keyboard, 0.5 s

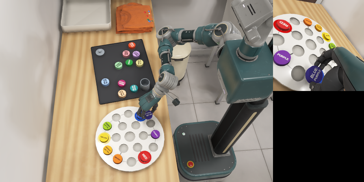R 49 1157 606, -1 100 1, -87 0 -49, 37, tips 15 20 124, 24 73 125, 6 72 125, -10 43 56, -22 41 51. Base. Camera 1232, -1 84 54, 100 1 0

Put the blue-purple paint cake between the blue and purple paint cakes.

> d8 f13 s19 q2 x15
